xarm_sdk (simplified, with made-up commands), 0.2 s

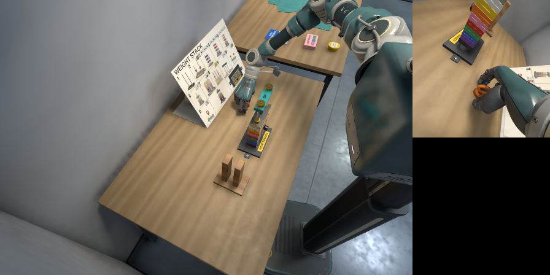R 347 -402 16, 0 0 -100, 28 96 0, 41, tips 15 19 124, 24 75 125, 6 75 125, -9 40 66, -21 39 59. Base. Camera 338 371 868, 15 -55 -82, -98 -21 -4
arm.set_servo_cartesian([347.2, -401.9, 16.2, 179.9, 0.0, 163.7])
arm.set_gripper_position(365)
arm.move_thumb(14.9, 18.6, 124.3)
arm.move_index(23.7, 74.9, 125.0)
arm.move_middle(6.0, 74.9, 125.4)
arm.move_ring(-9.5, 40.1, 65.6)
arm.move_little(-21.5, 38.9, 59.3)
base.move(0.0, 0.0, 0.0)

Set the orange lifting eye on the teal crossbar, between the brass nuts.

arm.set_servo_cartesian([347.3, -401.7, 16.2, 179.9, 0.0, 163.7])
arm.set_gripper_position(283)
arm.move_thumb(14.9, 23.6, 124.3)
arm.move_index(23.7, 70.9, 125.0)
arm.move_middle(6.0, 69.9, 125.4)
arm.move_ring(-9.5, 40.1, 65.1)
arm.move_little(-21.3, 39.0, 59.0)
